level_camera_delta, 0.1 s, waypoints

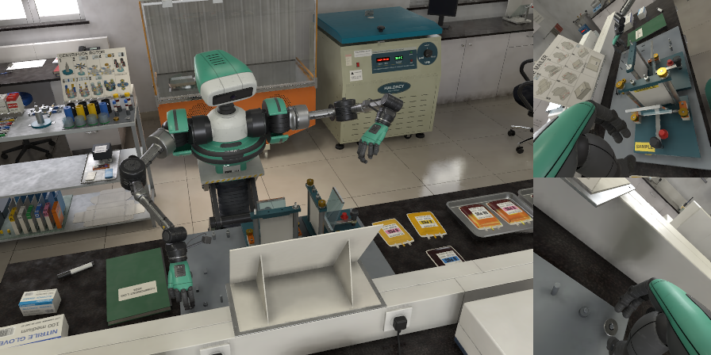R -303 1137 1092, 0 100 0, 21 0 -98, 35, tips 15 22 124, 23 71 126, 6 71 126, -10 40 66, -21 39 60. L 346 872 1534, 0 100 0, 74 0 67, 24, tips 15 -27 124, 23 -66 126, 7 -67 125, -10 -40 66, -22 -39 59. Base. Camera 1187, -2 52 85, 100 4 0

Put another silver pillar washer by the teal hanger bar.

R500517500500500500499t500500500i501500500m501500500r500500500l500500500 L500500500499500500501t499501500i500500500m500500500r500500500l500500499 B500500500
